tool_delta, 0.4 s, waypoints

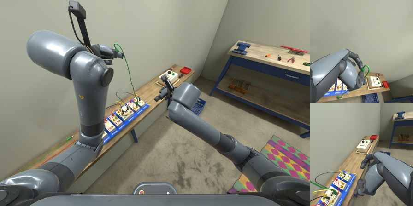R 19 379 395, -67 70 26, 50 17 85, 19, tips 17 22 107, 26 71 109, 6 44 75, -13 40 67. L -135 170 406, 65 38 66, 75 -21 -63, 0, tips 17 -36 108, 25 -57 109, 6 -45 63, -14 -43 56. Base. Head 0 48. Camera 622, 0 74 67, 100 0 0

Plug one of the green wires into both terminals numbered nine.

R500500500500500500501t501500500i500500500m500499500r500500500 L500500500500500500501t503487492i499512492m500501499r500501500 B500500519 E499501
